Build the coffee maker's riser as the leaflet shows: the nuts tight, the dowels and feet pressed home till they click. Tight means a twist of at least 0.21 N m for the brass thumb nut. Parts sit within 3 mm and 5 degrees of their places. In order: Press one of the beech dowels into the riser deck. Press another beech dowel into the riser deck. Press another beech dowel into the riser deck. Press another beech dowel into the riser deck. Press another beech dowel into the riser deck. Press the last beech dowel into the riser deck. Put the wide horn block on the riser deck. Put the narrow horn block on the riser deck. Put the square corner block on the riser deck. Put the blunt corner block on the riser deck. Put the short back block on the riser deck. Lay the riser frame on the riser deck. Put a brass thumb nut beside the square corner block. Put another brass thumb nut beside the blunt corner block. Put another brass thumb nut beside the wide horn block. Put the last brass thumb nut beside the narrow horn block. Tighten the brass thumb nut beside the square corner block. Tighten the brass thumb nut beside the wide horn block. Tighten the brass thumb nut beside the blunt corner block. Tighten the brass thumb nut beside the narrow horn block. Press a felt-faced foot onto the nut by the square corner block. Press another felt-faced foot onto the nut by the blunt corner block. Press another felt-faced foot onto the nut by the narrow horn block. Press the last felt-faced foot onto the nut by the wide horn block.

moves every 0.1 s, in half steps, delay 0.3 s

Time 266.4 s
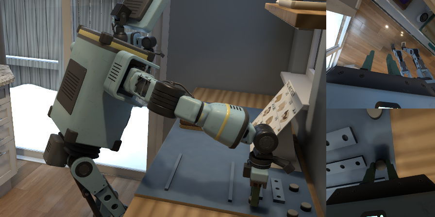C519 R580649474500600498475498403030e508574489 L485623737500600500515500401036e412574760

R468458608
R464486623
R463496628e487492499
R464498630e500502500
R462498631502502503500e510506501
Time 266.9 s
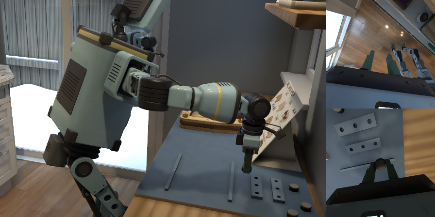C519 R575631493501600498475498403030e499570487 L485623738500600500515500401036e412574760

R461498629e521508503
R461500629e533512507
R462500631e549516513
R462498631e562522517
R463498628e573528523
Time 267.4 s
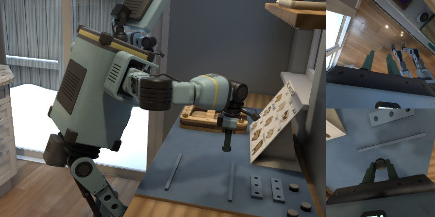C519 R566630527500600498474498403030e500569487 L485623737500600500515500401036e412574760

R463498625e589540537
R464498627
R466498626500500500500
R463498625
R463496625
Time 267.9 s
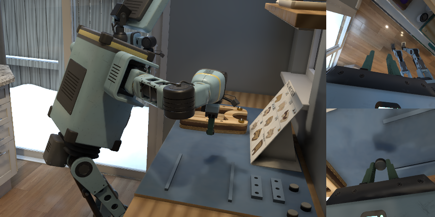C519 R556629562500600499474499403030e518577493 L485623737500600500515500401036e412574760

R464496627
R466498626
R464498627e577518641
R464496627e561482639
R465496624502500499500e545474636
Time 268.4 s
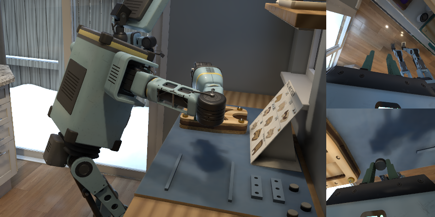C519 R546629597500600499474499403030e547590519 L485623737500600500515500401036e412574760

R466496616e529472627
R471502601e516474612
R482510567502502499500e506486570
R490518533
R497516509
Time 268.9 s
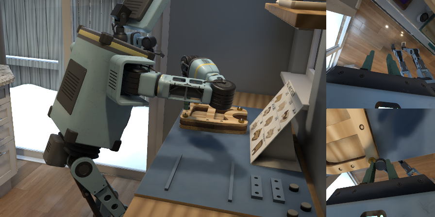C519 R537628630500600499474499404030e562588557 L485623738500600500515500401036e412574760

hold
hold
hold
R511514498
R518526495
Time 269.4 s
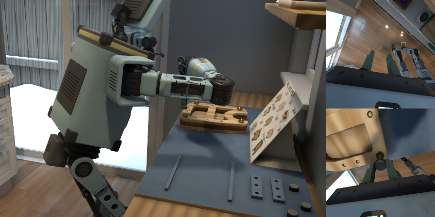C519 R535631637501600500473500404030e563587567 L485623737500600500515500401036e412574760

R514532496
R506530498
R500518500
hold
R500500500
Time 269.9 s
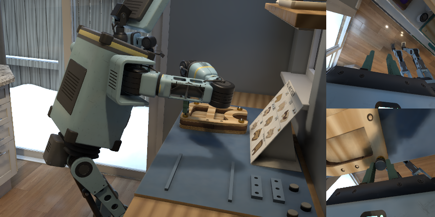C519 R538636636500600500473500404030e563589565 L485623737500600500515500401036e412574760

hold
R500502500
R500508500
R500516500
R500520500
R500526500499500503500
R500526500
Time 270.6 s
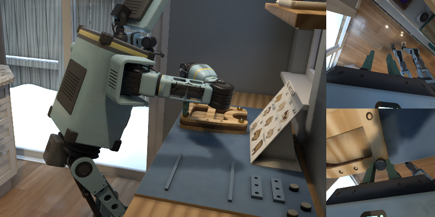C519 R538639637501600500473500404030e563591564 L485623737500600500515500401036e412574760

hold
R500518500
R500510500
R500502500
R500494500
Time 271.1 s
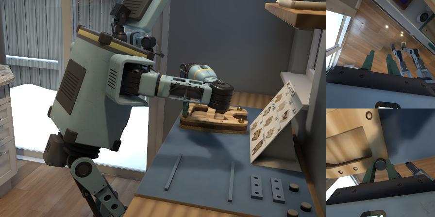C519 R538639636500600500473500404030e562591564 L484623737500600500515500401036e412574760

hold
hold
R500496500500500500520
R500498500
R500500500
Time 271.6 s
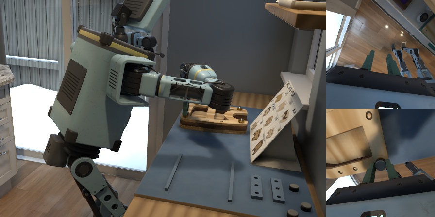C519 R538639636500600500473500404030e563592564 L485623738500600500515500401036e412574760

R500500500
R502486499
R503470491
R516464458499500498500
R530466422498500497503
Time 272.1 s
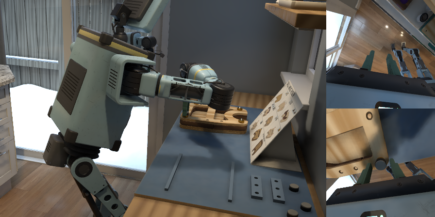C519 R538638637500600500473500404050e562591564 L485623738500600500515500401036e412574760

R539480392498500497500
R545494376499498496500e464486366
R547502373498498494500e449486358
R549502374e435488366
R547502375498500497500e423488373
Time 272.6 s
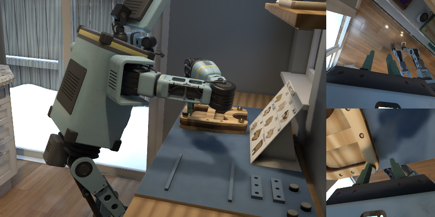C519 R544630621502600499473500404053e561587548 L485623738500600500515500401036e412574760

R547502375498500494500
R549502374498500494500
R550500373498500494500
R550500373497500495500
R549500374497500495500
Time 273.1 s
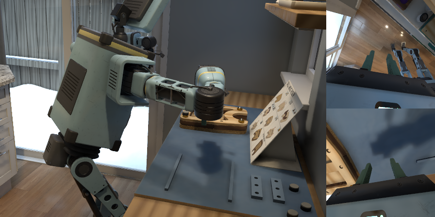C519 R557631586507600498474500403053e542583512 L485623738500600500515500401036e412574760

R550502373498500494500
R550502373498500494500e425490463
R550500373498500494500e436496473
R551500375498500494500e449494481
R550502373498500494500e463496488
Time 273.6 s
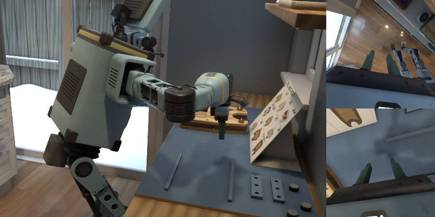C519 R570631551512599496474500403053e516579493 L485623738500600500515500401036e412574760

R551500375497498492500e473498492
R550500373497498492500e485498496
R550502373497500495500e497500499
R551500375498500494500e511506502
R553502374497500492500
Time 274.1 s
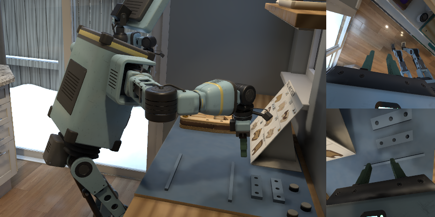C519 R583631516517598495474500403053e504577488 L485623738500600500515500401036e412574760

R555502373497500492500
R554508378497500495500
R551528399497500495500
R547552426497498495500
R534554458
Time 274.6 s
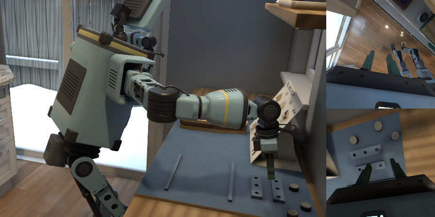C519 R596631481522597494474499403053e507578489 L485623737500600500515500401036e412574760

R520544487499500498500
R511524502
hold
hold
hold
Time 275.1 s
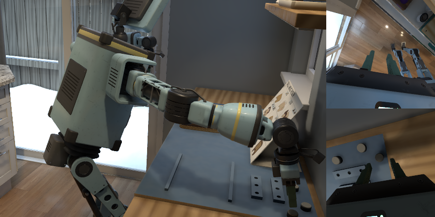C519 R605642463524597493475499403053e520581494 L485623737500600500515500401036e412574760

hold
hold
hold
R499502503
hold
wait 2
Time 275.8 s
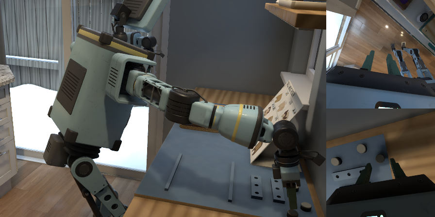C519 R605643463524597492475499403053e521581495 L485623738500600500515500401036e412574760

R504510499
R506522498
R511536498
R512544497
R511540498
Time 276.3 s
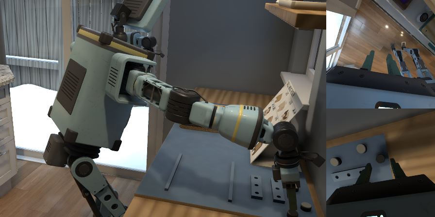C519 R606644464524597492475499403053e521581495 L485623737500600500515500401036e412574760

R509528499
R504514499
hold
hold
R500500500500500500460
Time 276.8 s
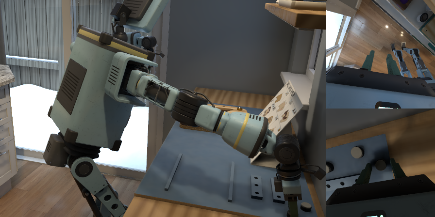C519 R609654463524597492475499403053e527584498 L485623737500600500515500401036e412574760

R500500500500500500460
R500502500500500500460
R500502500500500500464
hold
hold
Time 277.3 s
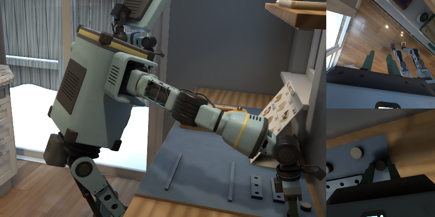C519 R609654463524597492475499403032e527584499 L485623737500600500515500401036e412574760

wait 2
R500484500
R498464501
R489430505
R477408513
R469410540500498500500e442488467
R468428571500496500500e442496471
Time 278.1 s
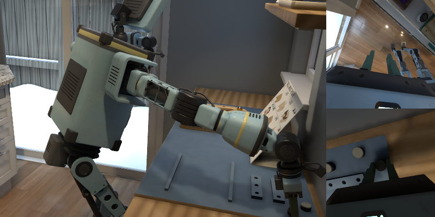C519 R609650463524597492475499403031e526583498 L485623737500600500515500401036e412574760

R472458603501496502500
R474484623501494502500
R474498635501494502500
R473502636503494501500
R473502636503492501500e503504501
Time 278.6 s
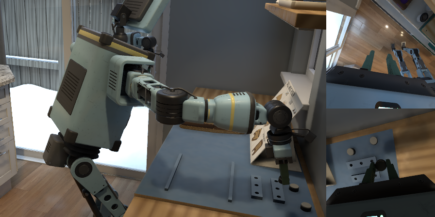C519 R601630477525597492477498403031e511580490 L485623737500600500515500401036e412575760

R473500636e512508504
R474500635501494502500e525506509
R474502635502492503500
R473500633501494502500
R469498634501494502500
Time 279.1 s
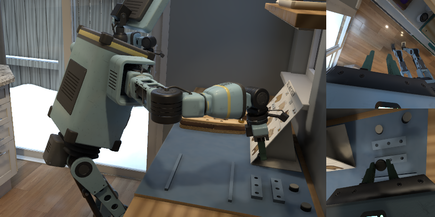C519 R595629513526596494482499402031e509579489 L485623737500600500515500401036e412574760

R466498630501494502500
R468498629501494502500
R470500628500494500500
R469500631500494500500
R470498628500494500500e582508573
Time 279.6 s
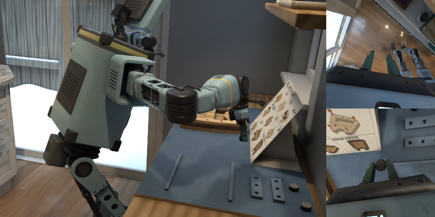C519 R587629550526597496488499401031e522580495 L485623737500600500515500401036e412574760

R470498628500494500500e582504587
R470496628500494500500e579504597
R470498628501494502500e572506606
R470498628e565506613
R468498629500496500500e557504625
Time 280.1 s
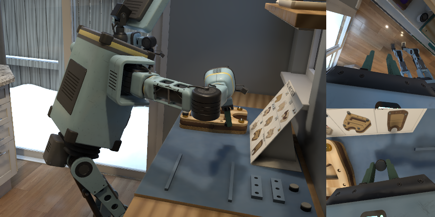C519 R579629585526597497493499400031e543583514 L485623737500600500515500401036e412574760

R469498631500494500500e546502628
R471496630502492499500
R471498630502494499500
R469498631502494499500
R469498631500494500500
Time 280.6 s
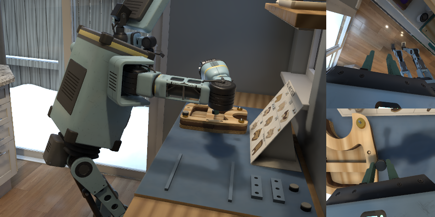C519 R571628621525597498498499400031e560584546 L485623737500600500515500401036e412574760

R469498631502494499500
R469498631502494499500
R469498631502494499500e466486623
R472496624502494499500
R476498612502494499500
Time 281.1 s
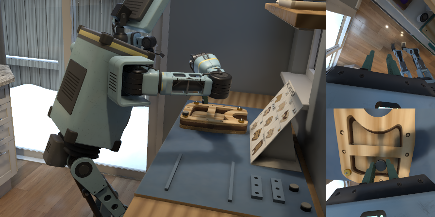C519 R563628657525597500503499400031e562584582 L485623738500600500515500401036e412574760

R483508579
R492518542
R500516514
R501508502
hold
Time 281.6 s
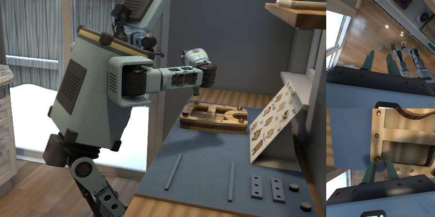C519 R556628687526597501508499400031e551582611 L485623738500600500515500401036e412574760

hold
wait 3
R502500499
hold
hold
R510512501
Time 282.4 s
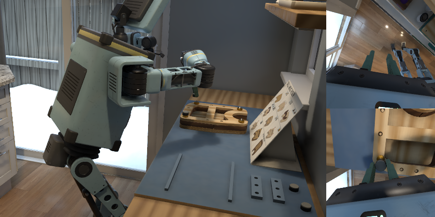C519 R555630689526597502508500400031e550583612 L485623737500600500515500401036e412574760

R518526502
R514534503
R504530502
R500518500
hold
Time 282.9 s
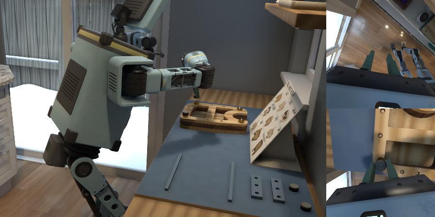C519 R558633689526597501508499400031e550584612 L485623737500600500515500401036e412574760

hold
hold
R502508499
R503516501
R503520501
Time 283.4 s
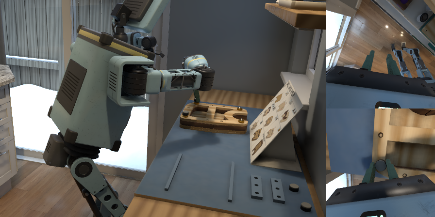C519 R558637689526597502508500400031e550587612 L485623738500600500515500401036e412574760

R504526499
R504526499
hold
R504516499
R504508499
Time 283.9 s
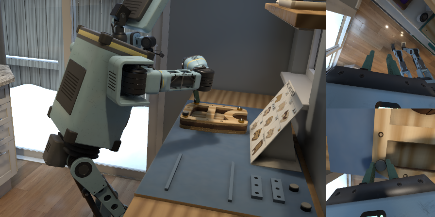C519 R558638689526596502508500400031e550587612 L484623737500600500515500401036e412574760

R502500499
R502494499
R502492499
hold
hold
